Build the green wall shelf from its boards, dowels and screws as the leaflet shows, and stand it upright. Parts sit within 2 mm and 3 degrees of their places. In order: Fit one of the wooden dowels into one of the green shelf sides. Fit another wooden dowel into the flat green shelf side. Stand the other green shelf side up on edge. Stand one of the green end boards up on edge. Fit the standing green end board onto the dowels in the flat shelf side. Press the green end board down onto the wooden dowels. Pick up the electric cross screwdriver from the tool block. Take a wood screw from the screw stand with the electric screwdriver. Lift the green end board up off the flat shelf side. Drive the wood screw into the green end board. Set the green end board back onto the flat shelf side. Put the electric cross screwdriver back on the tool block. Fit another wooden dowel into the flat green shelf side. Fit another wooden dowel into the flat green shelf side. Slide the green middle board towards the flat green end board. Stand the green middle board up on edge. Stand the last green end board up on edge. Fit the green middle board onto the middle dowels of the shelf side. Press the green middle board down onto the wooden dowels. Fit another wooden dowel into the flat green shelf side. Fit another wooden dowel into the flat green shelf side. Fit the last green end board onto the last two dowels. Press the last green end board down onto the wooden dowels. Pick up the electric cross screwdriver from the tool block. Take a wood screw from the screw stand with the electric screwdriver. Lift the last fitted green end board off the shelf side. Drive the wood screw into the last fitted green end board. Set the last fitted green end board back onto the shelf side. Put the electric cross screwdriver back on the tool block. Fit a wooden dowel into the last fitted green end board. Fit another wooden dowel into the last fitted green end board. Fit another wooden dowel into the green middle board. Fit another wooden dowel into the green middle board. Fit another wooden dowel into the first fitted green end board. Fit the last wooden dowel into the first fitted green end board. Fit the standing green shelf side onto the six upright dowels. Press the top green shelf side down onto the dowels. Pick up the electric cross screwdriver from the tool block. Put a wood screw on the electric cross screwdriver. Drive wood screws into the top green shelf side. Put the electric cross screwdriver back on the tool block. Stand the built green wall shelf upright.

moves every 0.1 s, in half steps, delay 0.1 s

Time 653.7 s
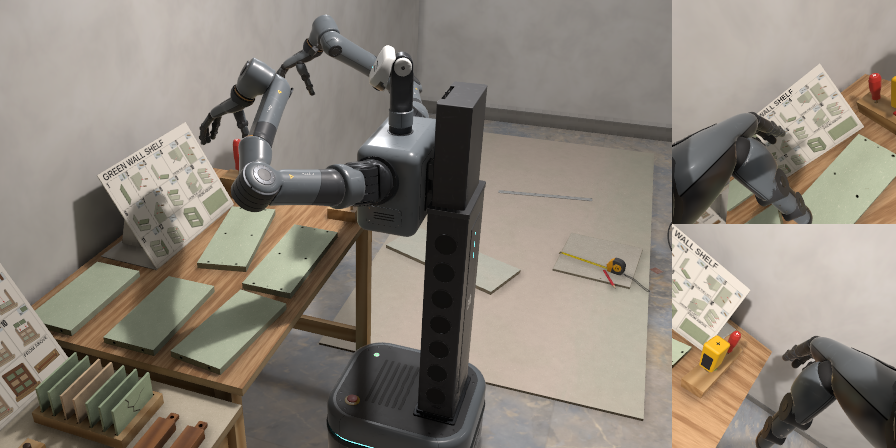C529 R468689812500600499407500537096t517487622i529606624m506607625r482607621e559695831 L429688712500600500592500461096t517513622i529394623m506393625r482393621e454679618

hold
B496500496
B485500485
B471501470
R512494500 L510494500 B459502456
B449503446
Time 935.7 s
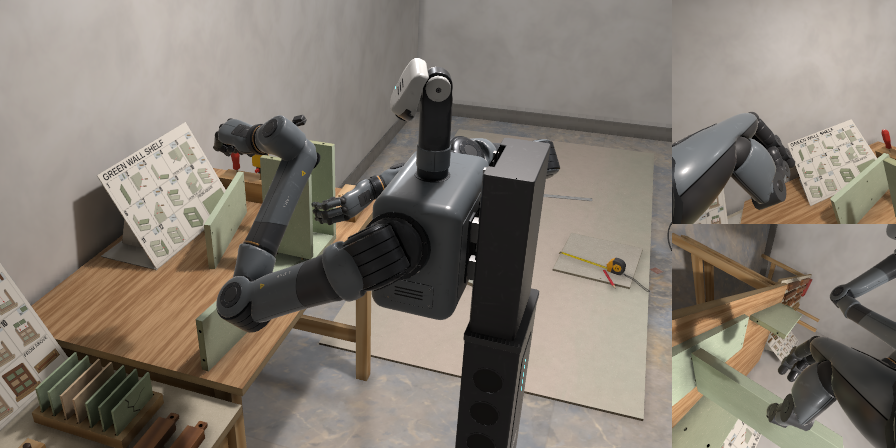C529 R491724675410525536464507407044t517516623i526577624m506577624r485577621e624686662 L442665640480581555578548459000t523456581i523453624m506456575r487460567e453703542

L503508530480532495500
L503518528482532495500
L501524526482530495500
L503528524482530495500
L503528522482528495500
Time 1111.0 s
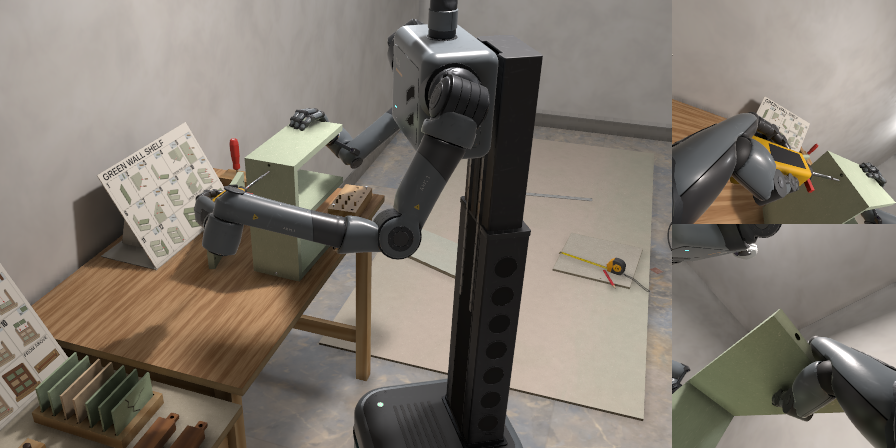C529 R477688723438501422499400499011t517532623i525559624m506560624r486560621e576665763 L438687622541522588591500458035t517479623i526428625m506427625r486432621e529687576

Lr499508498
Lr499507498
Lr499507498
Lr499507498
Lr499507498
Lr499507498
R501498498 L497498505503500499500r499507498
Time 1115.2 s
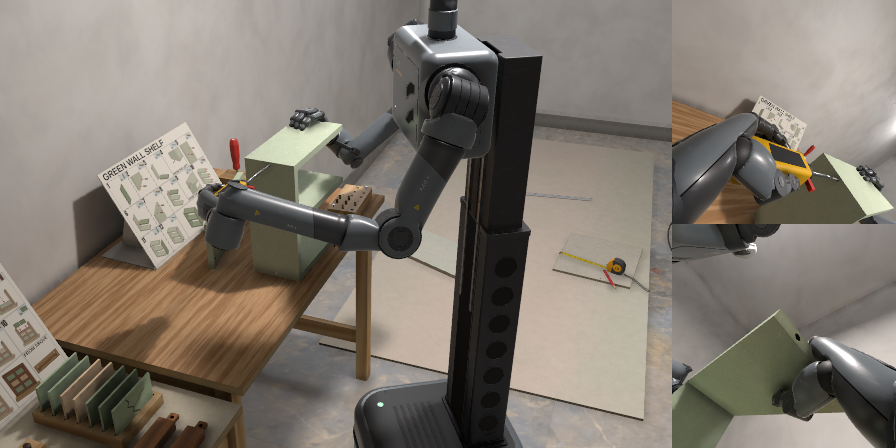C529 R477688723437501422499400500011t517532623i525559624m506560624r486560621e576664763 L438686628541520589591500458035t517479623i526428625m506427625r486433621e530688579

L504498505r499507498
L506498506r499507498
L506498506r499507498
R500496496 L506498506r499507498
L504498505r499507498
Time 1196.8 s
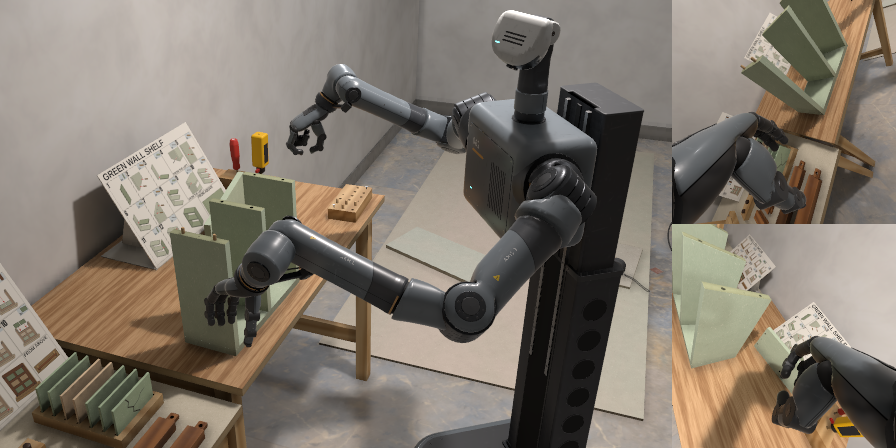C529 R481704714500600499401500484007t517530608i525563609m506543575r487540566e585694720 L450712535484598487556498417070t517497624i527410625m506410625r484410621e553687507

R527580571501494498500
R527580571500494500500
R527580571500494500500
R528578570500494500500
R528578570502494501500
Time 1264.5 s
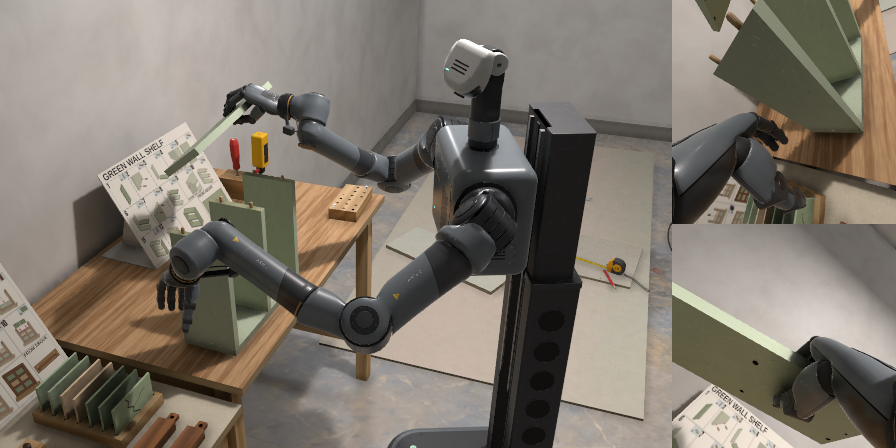C529 R435661686422555530446417514010t515531623i524558625m506559624r486559621e539716707 L416727568482598491537498407070t517497624i527410625m506410625r484410621e511702518

R529484412506504533500e491526468
R527514412506504533500e508536464
R526538414507504531500e520540465
R526554414507504531500e526540467
R527562412507502531500e523534470
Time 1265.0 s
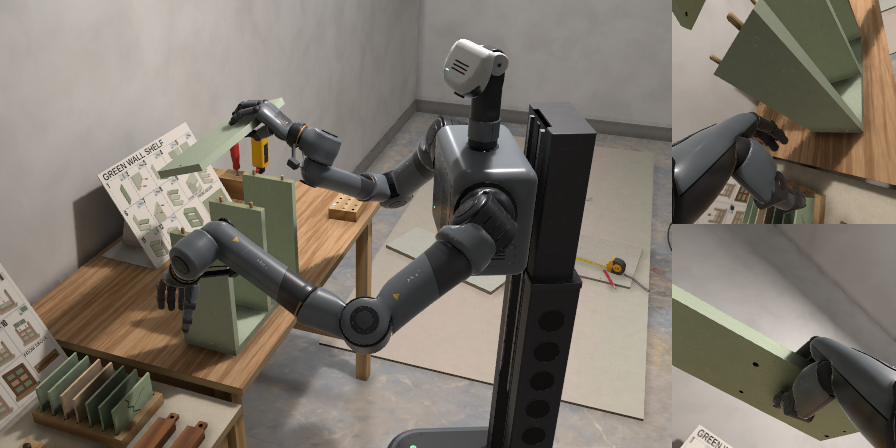C529 R442665663411528537473404508010t514531623i524557624m506559624r486560621e541725699 L416727568482598491537498407070t517497624i527410625m506410625r484410621e511702518

R525564411507502531500t513553464i497469482e515526474
R523562416508502529500e506518474
R519556430505502526500e498512478
R516548448503502519500
R509542471502502512500
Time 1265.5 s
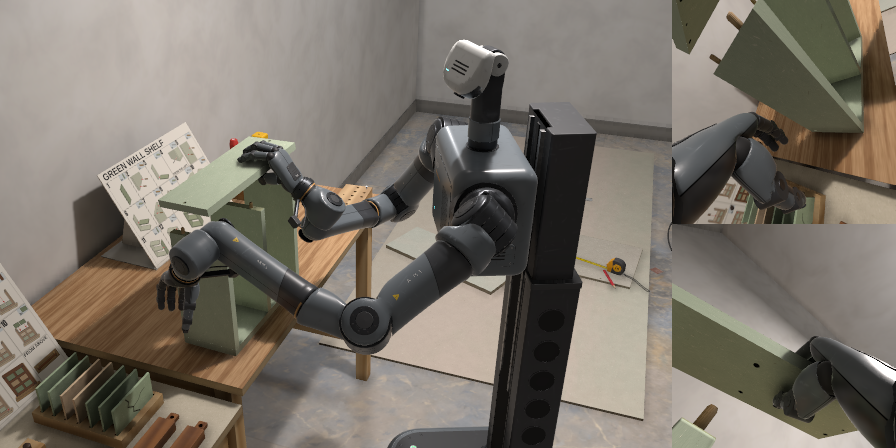C529 R447679642408503540497400501010t515531623i524557624m506559624r486560621e542730692 L416727568482598491537498407070t517497624i527410625m506410625r484410621e511702518

R504538489
R500524500
hold
R502498501
Rt514553464r501488494
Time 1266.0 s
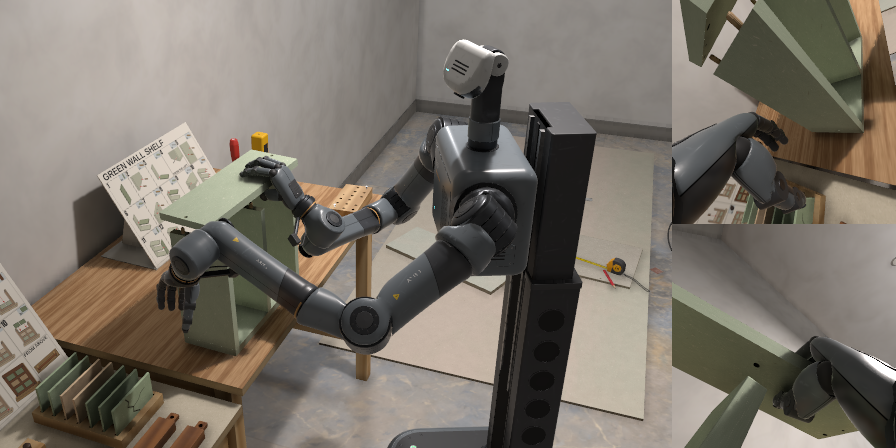C529 R447685641409502541499400501010t514531623i524557624m506559624r486560621e543730692 L416727568482598491537498407070t517497624i527410625m506410625r484410621e511702518

R502498501497500501500
hold
R502500501497498503500
R502502501496494505500
R502502501496490505500
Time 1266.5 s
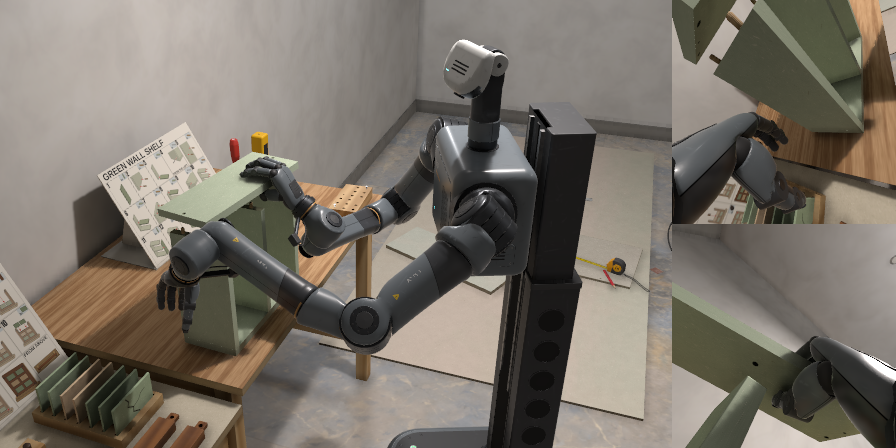C529 R447685641408501539500400502010t516531623i524557624m506558624r486559621e543730693 L416727568482598491537498407070t517497624i527410625m506410625r484410621e511702518

R502504501496490505500
R504504501493490506500
R504504501493490506500
R501504503495490507500
R501504503496492505500
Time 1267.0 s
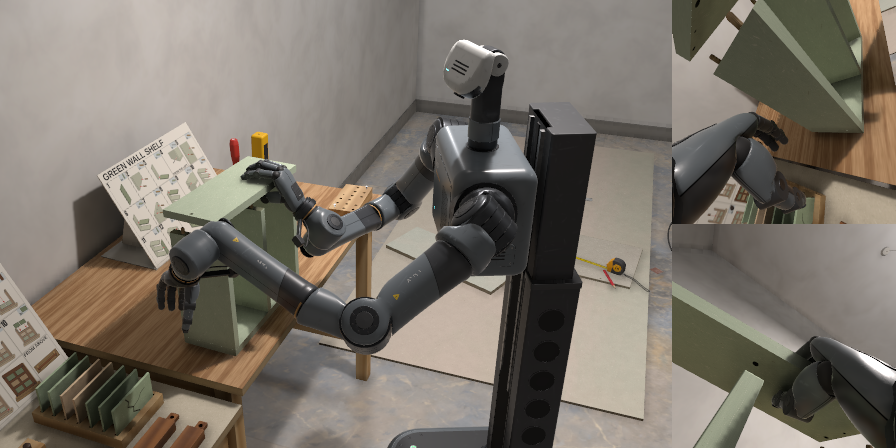C529 R447687641405498530504400506010t516531623i524557624m506558624r486559621e545729697 L416727568482598491537498407070t517497624i527410625m506410625r484410621e511702518

R502502501497494503500
hold
hold
hold
R502496501502498501500
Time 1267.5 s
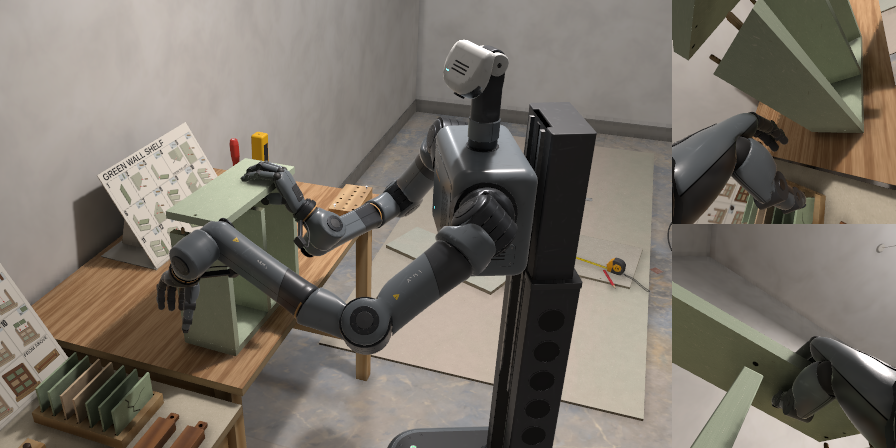C529 R447688641404498527504400506010t516531623i524557624m506558624r486559621e545728698 L416727568482598491537498407070t517497624i527410625m506410625r484410621e511702518

R501494503506496500500
R501496503504498500500
hold
hold
R503496499
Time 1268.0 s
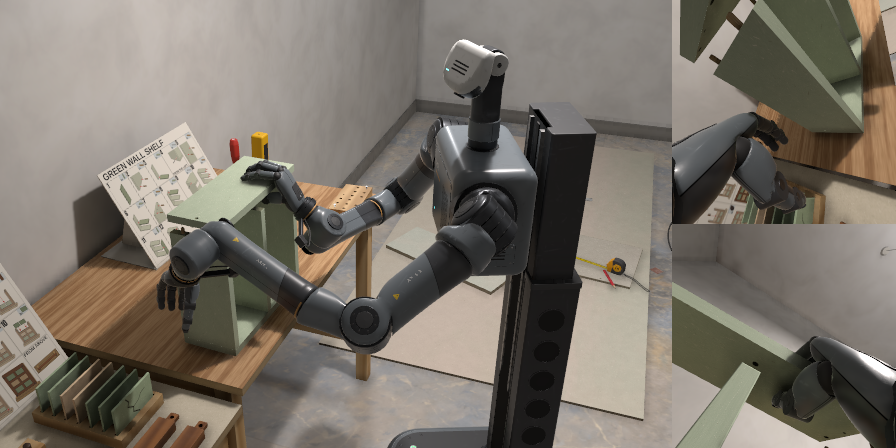C529 R447688641403497526503400503010t516531623i524557624m506558624r486559621e546727700 L416727568482598491537498407070t517497624i527410625m506410625r484410621e511702518

hold
R502502501
R503508499
hold
hold
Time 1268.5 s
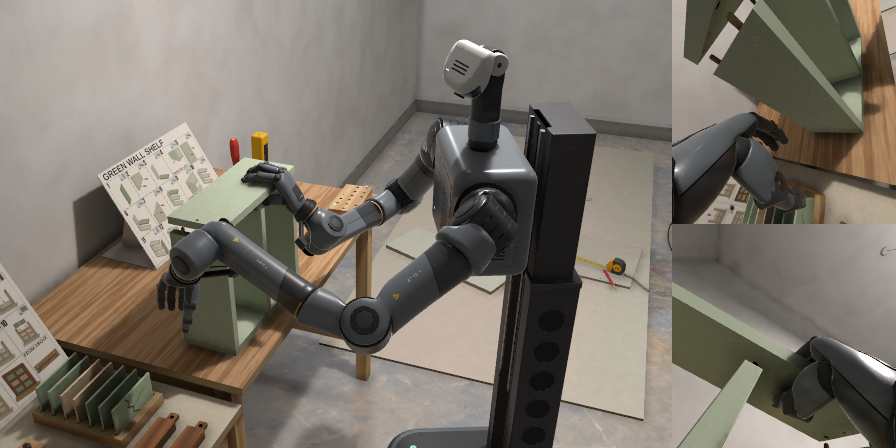C529 R448689641403497526503400503010t516531623i524557624m506558624r486559621e546727700 L416727568482598491537498407070t517497624i527410625m506410625r484410621e511702518

hold
R502500501
R502504501
R502506501
R502504501t514553464i498470483
R502504501
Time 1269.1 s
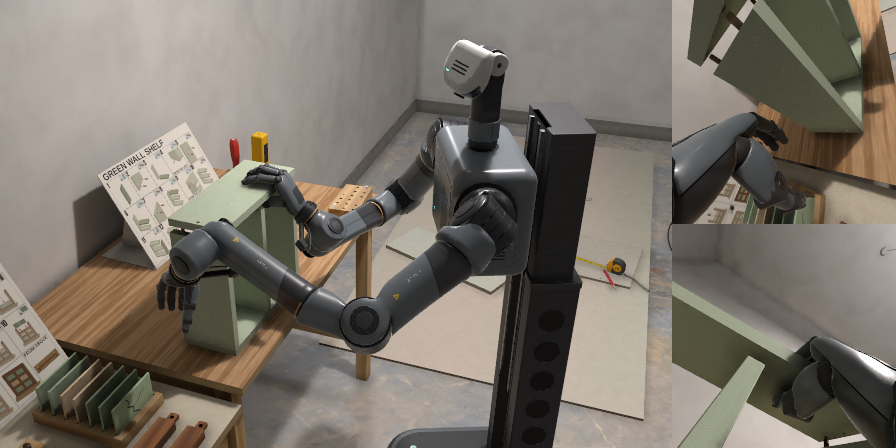C529 R448690641403497526503400503010t516531623i524557624m506558624r486559620e546727700 L416727568482598491537498407070t517497624i527410625m506410625r484410621e511702518

R502506501
R501508498
R501510498
R503514499
R503518499
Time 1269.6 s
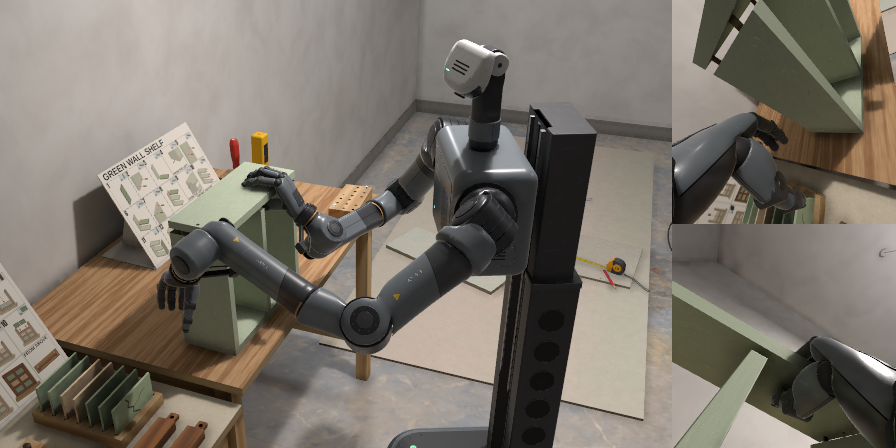C529 R448692641403496526504400502010t517531623i524558625m506559624r486560621e546727700 L416727568482598491537498407070t517497624i527410625m506410625r484410621e511702518

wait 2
Rt512551465i497467481m500482491r501488494
hold
L500496500
R502506501 L510480497503502497500
R502500501499498497500t509542477i498474488m500486494r500491496 L522460494509506495500
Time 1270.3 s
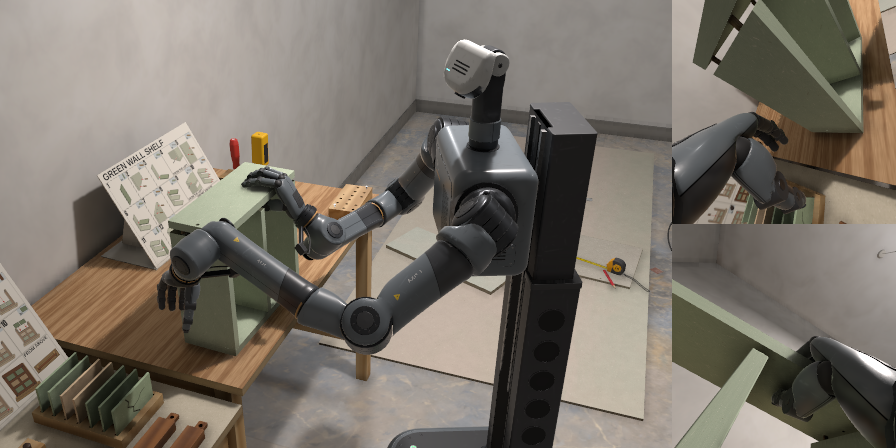C529 R448692641403496526505400502010t517532623i525559625m506560624r486561620e546727700 L416727568482598491537498407070t517497624i527410625m506410625r484410621e511702518

R502498501t503516495i499491497m500495498r500497499 L534438490511508494500
Rt500500499i500501500m500501500r500501500 L542420487514510491500
Rt500499500i500502500m500502500r500502500 L547410484517512490500
R504500500t500500499i500502500m500502500r500503500 L552406484519512490500
R522502494t501499500i500502500m500503500r500503500 L554404485520512489500
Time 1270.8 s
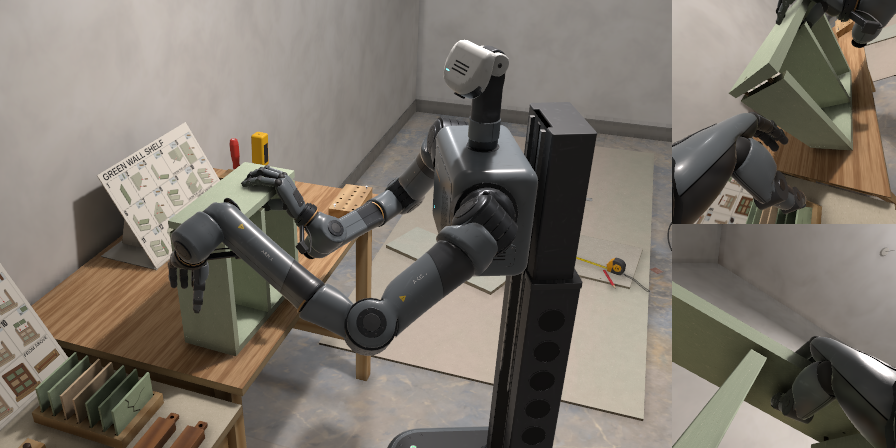C529 R448692641403497525504400502016t517529623i525561625m506562624r486562620e547727700 L427708564489599505529508405070t517497624i527410625m506410625r484410621e513698512

R545502490t501496500i501506500m500506500r499506500 L554404483520512489500
R569502485t500491500i501512499m500511500r499511501 L552404484520512489500
R585502480t500487500i501515499m500515500r499515501 L552404484518512488500
R597504479t499490500m500510500r499511500 L549408485518512488500
R602504483t500495500i500505500r500504500e549504511 L545418486517512490500e500466485
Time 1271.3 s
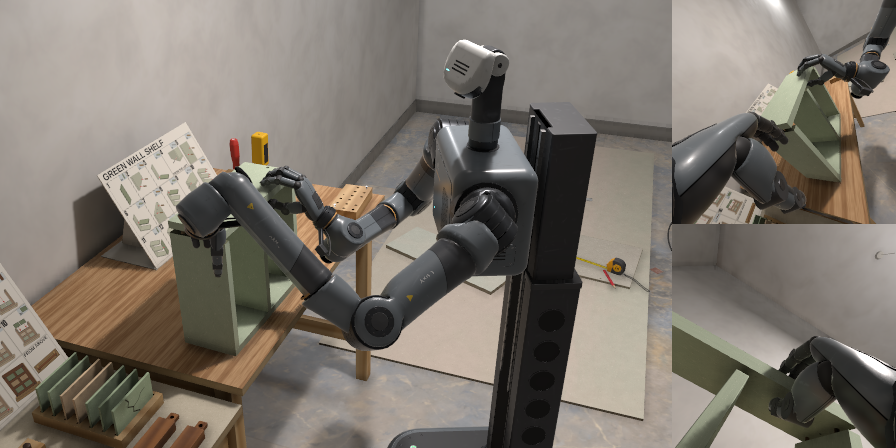C529 R464692637403497525503400503039t517519623i526574625m506575624r485576621e557730701 L441682560500598522520521404070t517497624i527410625m506410625r484410621e512692508

R599502490e549496518 L535434488512510492500e505462476
R591500498 L527452491509506493500e505472483
R573502501 L514474497
R551502503
R525500502
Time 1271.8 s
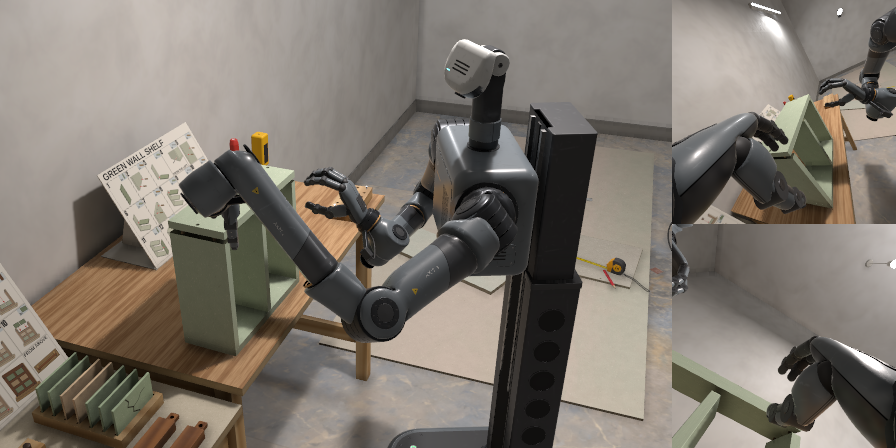C529 R487692635403497525504400503044t517516623i526577625m506577624r485577621e569728705 L449669558507595530515528405070t517497624i527410625m506410625r484410621e513686505

hold
R500500500500500500500
hold
B500500499
B503500489
B507500472
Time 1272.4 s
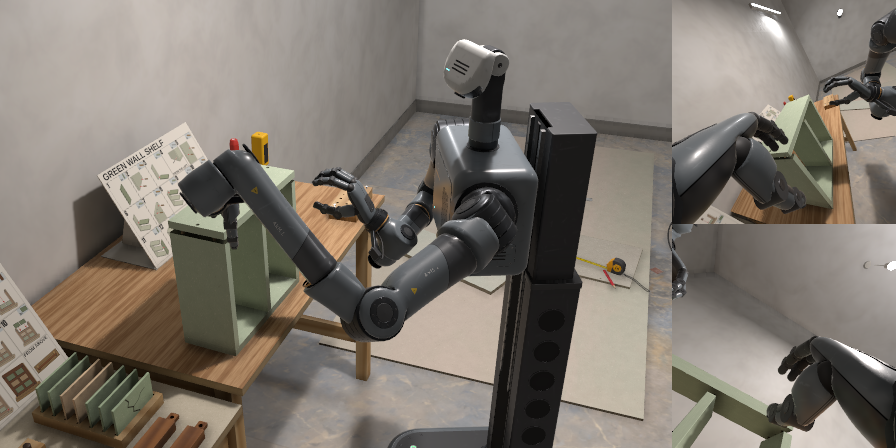C529 R489693635403497525504400503044t517516623i526577625m506577624r485577621e570728705 L448669558507595530515528405070t517497624i527410625m506410625r484410621e512686505

R499500502 L497502503500502500500 B511500453
B513499441
R498502506 L498500508 B514499441
B512499451
B507500470
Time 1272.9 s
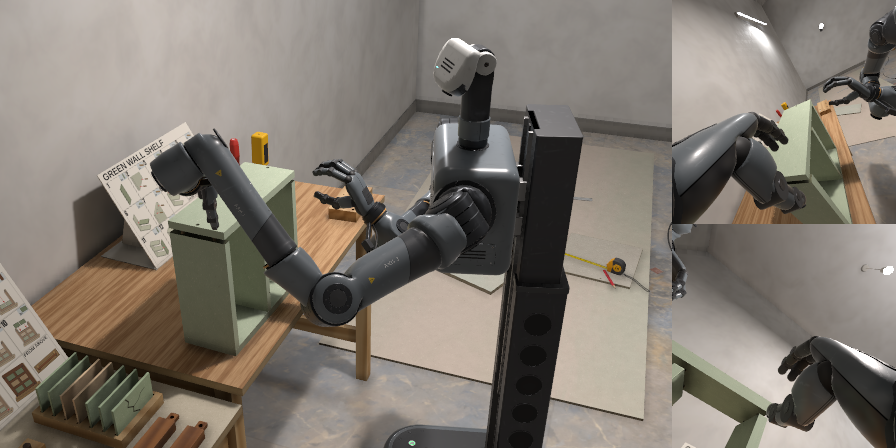C529 R490693653409497541504400502044t517516623i526577625m506577624r485577621e582728708 L436669584513595528498528404070t517497624i527410625m506410625r484410621e488686522

L503498493
R503498494
hold
hold
R498500502 L498502502
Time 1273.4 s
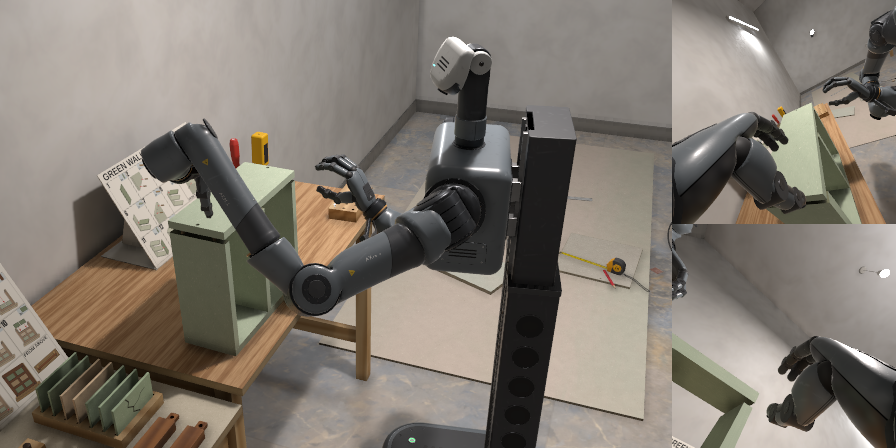C529 R491693655411497545504400502044t517516623i526577625m506577624r485577621e583728708 L435669589513595528494529404070t517497624i527410625m506410625r484410621e486686523

hold
hold
hold
Lt510494501i501494499m500498500
Lt540473497i502478494m500485500r499493500
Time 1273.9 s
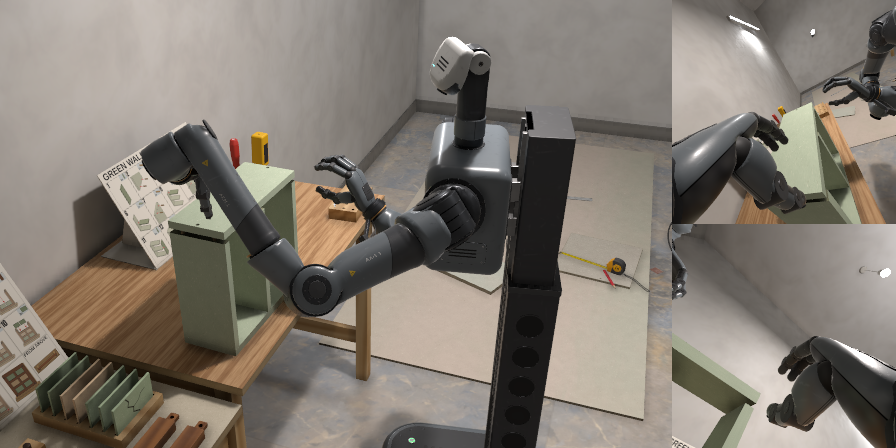C529 R491692655410497544504400502044t517516623i526577625m506577624r485577621e583728708 L435669588513595528495529404070t517496624i527410625m506410625r484410621e486686523

Lt556447482i504466487m500462495r498481498
Lt545428463i504462480m500452486r496460488
Lt506424453i504469478m500455478r496457480
Lt488448466i502481485m500477485r497468480
Li501493494r499490492
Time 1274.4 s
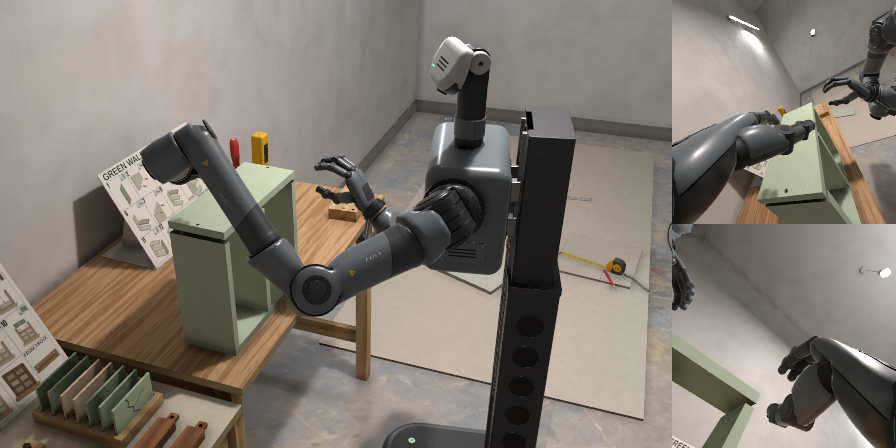C529 R491692656410497544504400502044t517516623i526577625m506577624r485577621e583728708 L435669589513595528495528404038t575413583i532364603m506355609r479366607e486686523

Lt490494498i499507507m500502502
Lt495509508i496531523m500529516r502519513
Lt490524513i493562528m500579511r506561515
Lt480538511i492580516m500597474r508591486
Lt468545500i494561504m500572454r506577454
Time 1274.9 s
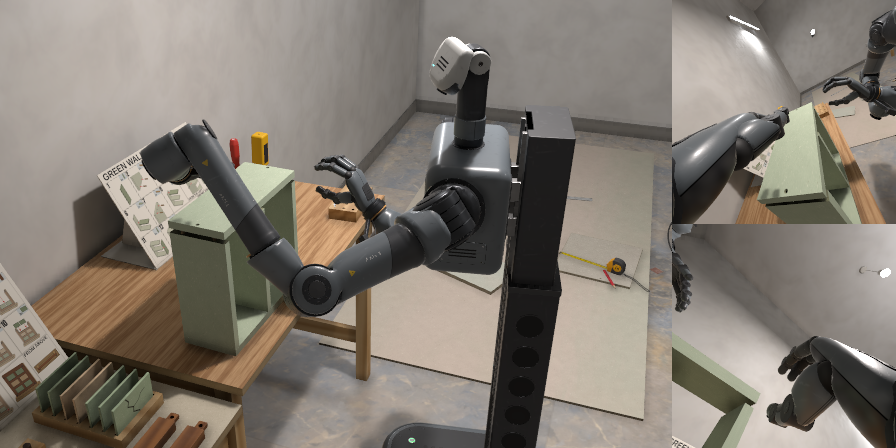C529 R491693656410497544504400502044t517516623i526577625m506577624r485577621e583728708 L435669589513595528495528404000t556413585i528402626m506406624r483400619e486686523

Lt472536494m500529457r503539451
Lt482521493m500505482
Lt491509497i500498501r500501492
Lt490506496i501489504r500500497
Rt509505501i501508500m500502501 Lt491504496i501488505m500500499
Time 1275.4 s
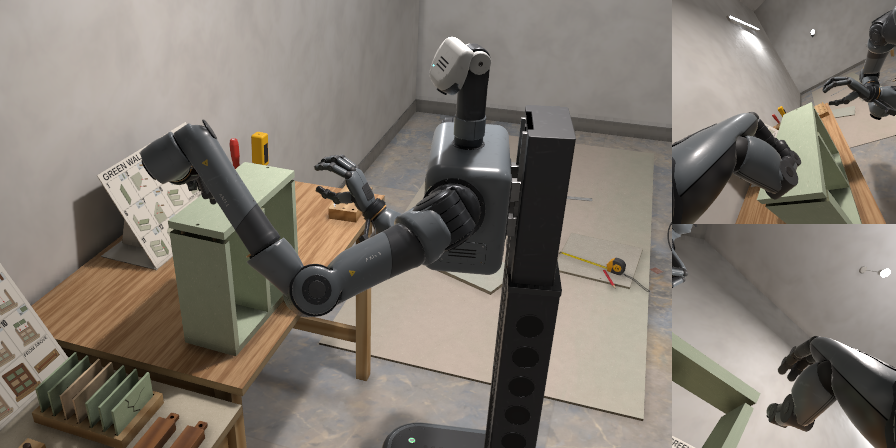C529 R491693656410497544504400502044t517516623i526577625m506577624r485577621e583728708 L435669589513595528495528404000t535451585i523464619m506456576r487460568e486686523

Rt537524496i502524498m500517503r499509501 Lt491506496
Rt552545482i505546487m500545498r498525500 Lt492505496i501486506
Rt543562464i505550479m500562485r495552488 Lt492505495
Rt508566455i504538478m500551480r495554478 Lt493505496i501485506
Rt489547467i502519486r496539477 Lt493506495
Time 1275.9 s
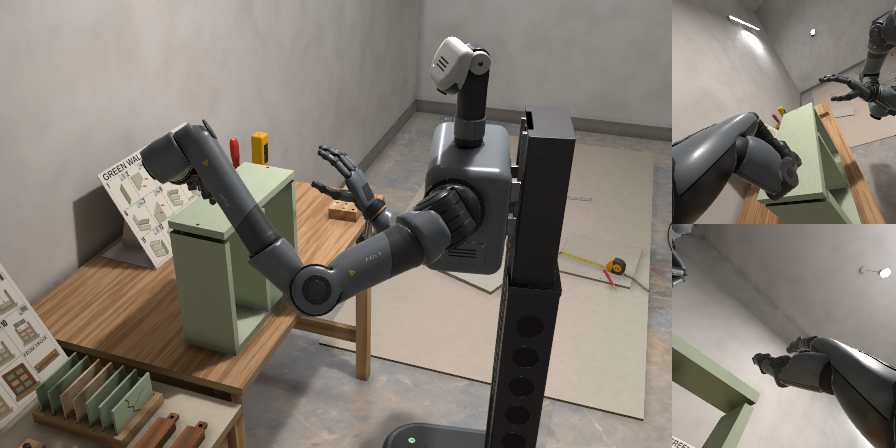C529 R491692656410497544504400502041t575578591i532632607m506638615r480625613e583728708 L435669589513595528495528404000t535452585i522466618m506456575r487460567e486686523

Rt485524483i501508492m500510491r499510492 Lt494506496i501484507
Rt491506497i500497504m500503497r500501499 Lt494507496i501483507
Rt496490507i497470521m500470516r501487510 Lt495507496
Rt492475513i493436528m500419509r506439515 Lt495508495
Rt481462511i492418517m500404478r508408486 Lt496508496
